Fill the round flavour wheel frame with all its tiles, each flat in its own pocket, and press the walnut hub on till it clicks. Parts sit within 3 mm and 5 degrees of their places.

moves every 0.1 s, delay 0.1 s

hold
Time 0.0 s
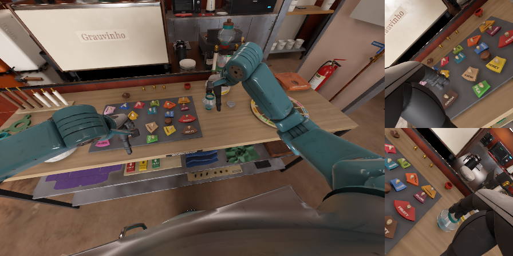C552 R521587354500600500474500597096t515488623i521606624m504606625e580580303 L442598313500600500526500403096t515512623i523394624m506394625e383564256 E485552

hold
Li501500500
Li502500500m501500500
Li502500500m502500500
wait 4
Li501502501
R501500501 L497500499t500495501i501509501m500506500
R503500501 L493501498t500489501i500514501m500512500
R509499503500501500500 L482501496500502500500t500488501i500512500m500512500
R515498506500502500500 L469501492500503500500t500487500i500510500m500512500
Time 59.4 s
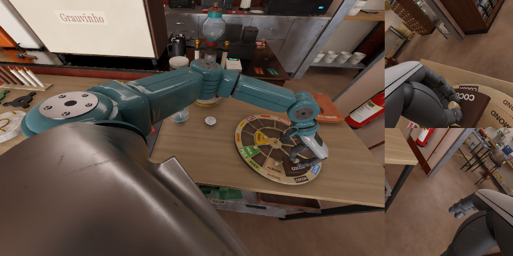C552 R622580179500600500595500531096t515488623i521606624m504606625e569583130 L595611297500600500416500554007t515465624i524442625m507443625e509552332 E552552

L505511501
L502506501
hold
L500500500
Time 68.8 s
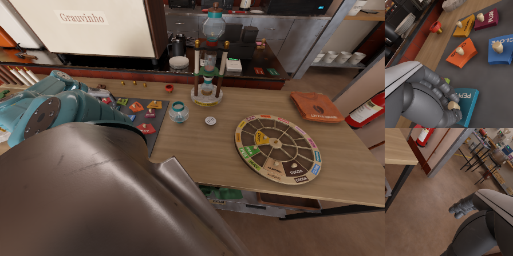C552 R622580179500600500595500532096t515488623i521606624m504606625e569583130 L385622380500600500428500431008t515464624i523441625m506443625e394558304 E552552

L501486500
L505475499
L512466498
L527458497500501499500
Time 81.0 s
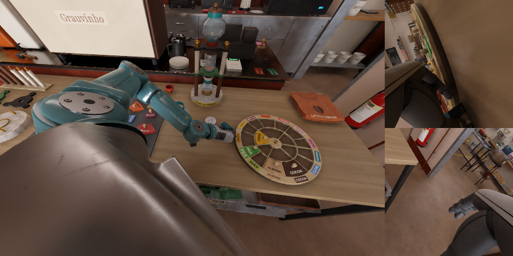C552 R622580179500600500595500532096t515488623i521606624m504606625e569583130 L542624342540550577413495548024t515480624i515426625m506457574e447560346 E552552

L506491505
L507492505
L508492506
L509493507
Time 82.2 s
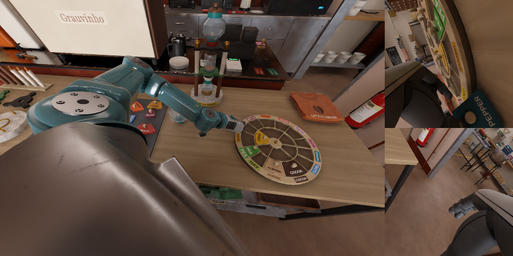C552 R622580179500600500595500532096t515488623i521606624m504606625e569583130 L552617350540550577413495548024t515480624i515426625m506457574e452557348 E552552

L508501506
L507499505
L505497504e505495502
L503493503
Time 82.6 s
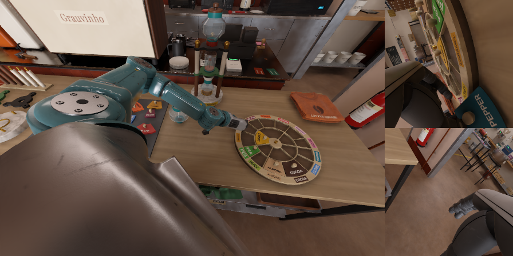C552 R622580179500600500595500532096t515488623i521606624m504606625e569583130 L556617353540550577413495548024t515480624i515426625m506457574e455557348 E552552

L502488502
L499484499
L497482498
L496483497
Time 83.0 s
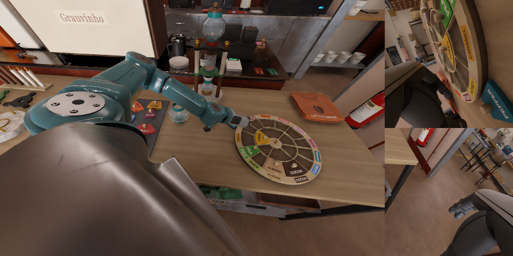C552 R622580179500600500595500532096t515488623i521606624m504606625e569583130 L556612353540550577413495548024t515480624i515426625m506457574e455553349 E552552

L495485497
L497491497
hold
hold
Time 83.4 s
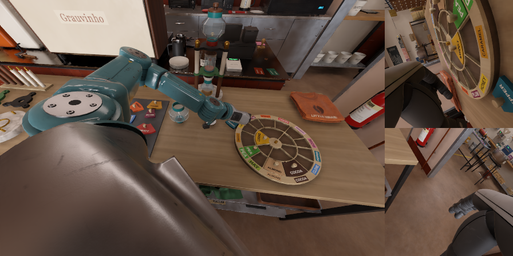C552 R622580179500600500595500532096t515488623i521606624m504606625e569583130 L555606352540550577413495549024t515480624i515426625m506457574e452550349 E552552

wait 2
Lt500501500i500498501m500500501
Lt500508501i501490502m499499511
Lt500517502i501481502m499490532
Lt500526499i505478499m499463546
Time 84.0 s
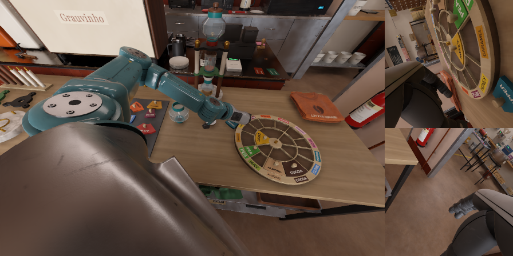C552 R622580179500600500595500532096t515488623i521606624m504606625e569583130 L555606352540550577413495548032t515485625i516419627m506457582e452550349 E552552

Lt501520498i505483498m500442537
Lt501515497i504489498m501448517
Li504494499m501474504
Li503497499m501489499
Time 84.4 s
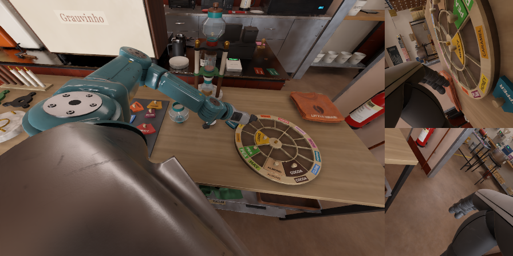C552 R622580179500600500595500532096t515488623i521606624m504606625e569583130 L555606352540550577413495548096t515509623i521396625m506400626e452550349 E552552

hold
B500499501
B504494506
B512484516
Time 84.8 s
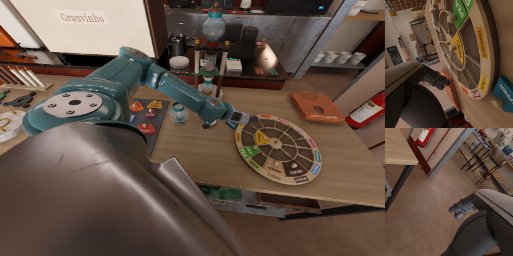C552 R622580179500600500595500532096t515488623i521606624m504606625e569583130 L555606352540550577413495548096t516512623i523397625m506393625e453551349 E552552

B521473528
B528464537
B533457544
B536454548
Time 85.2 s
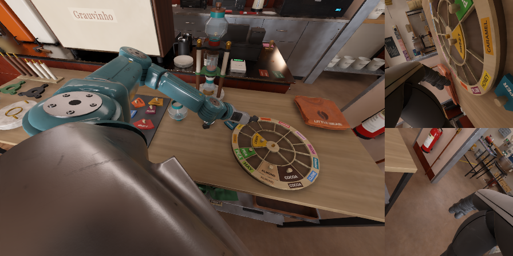C552 R622580179500600500595500531096t515488623i521606624m504606625e565583130 L555606352540550577413495548096t516512623i523398625m506393625e452550351 E552552

B536454548
B534456545
B530462540
B524470532
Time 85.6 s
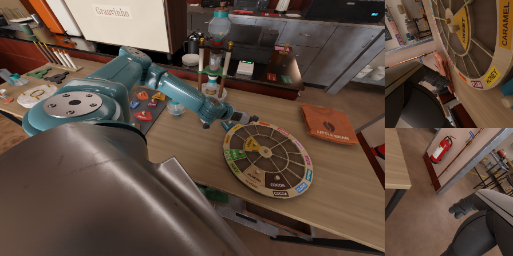C552 R621580179500600500595500532096t515488623i521606624m504606625e565583130 L555606352540550577413495548096t516512623i523398625m506393625e451550351 E552552

B516479522
B507490510
L498499500 B503494506
B504487513
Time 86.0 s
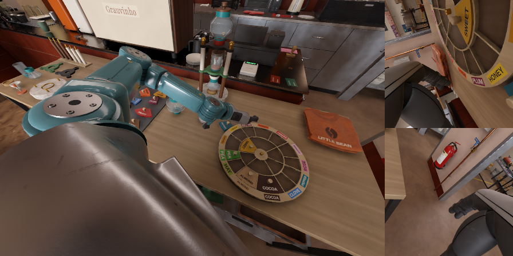C552 R621580179499600500595501532096t515488623i521606624m504606625e569583130 L555606352540550577413494548096t516512623i523398625m506393625e452550350 E552552

B509473525
B515460535
B519451543
B521446548
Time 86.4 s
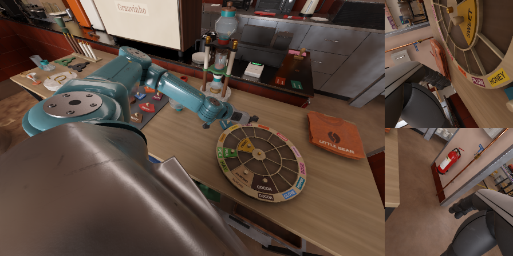C552 R622580179500600500595500531096t515488623i521606624m504606625e565583130 L555606352540550577413495549096t516512623i523398625m506393625e452550352 E552552

B521445550
B521447548
B519453543
B515461535
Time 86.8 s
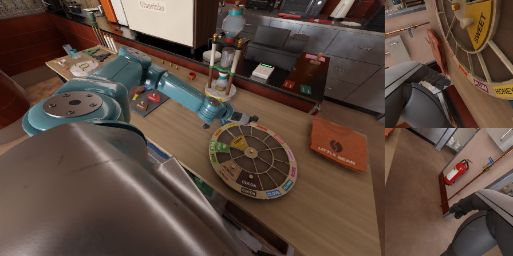C552 R622580179500600500595500531096t515488623i521606624m504606625e565583131 L555606352540550577413495548096t516512623i523398625m506393625e452550352 E552552

B510472525
B505485514
hold
hold
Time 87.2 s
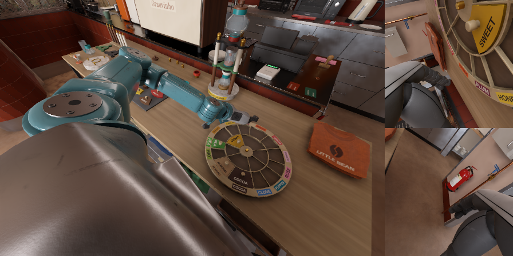C552 R621580179499600500595501532096t515488623i521606624m504606625e568583130 L555606352540550577413494548096t516512623i523398625m506393625e452550350 E552552

hold
hold
hold
hold
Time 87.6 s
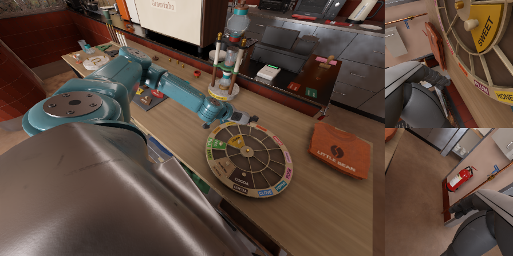C552 R622580179500600500595500532096t515488623i521606624m504606625e569583130 L555606352540550577413495548096t516512623i523398625m506393625e452550349 E552552

hold
Lt500498501i500499500m500501501
Lt500489501i500504500m500507500
L500500501499499500500t500483501i500510500m500512500
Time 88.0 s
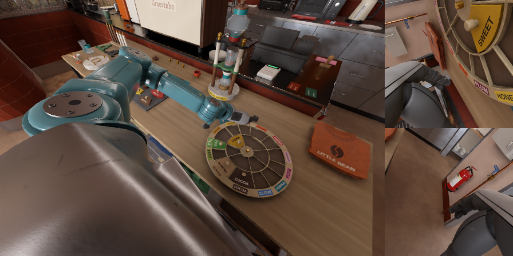C552 R622580179500600500595500532096t515488623i521606624m504606625e569583130 L555606352540550577413495548096t515511623i523397625m506394625e452550349 E552552

L499501502496498501500i501511500m500511500
L498501503493497501500t499489500i501510500m500512500
L498502504491496502500t499488500i500511500m500512500
L497503505489495503500t500486500i500511500m500512500
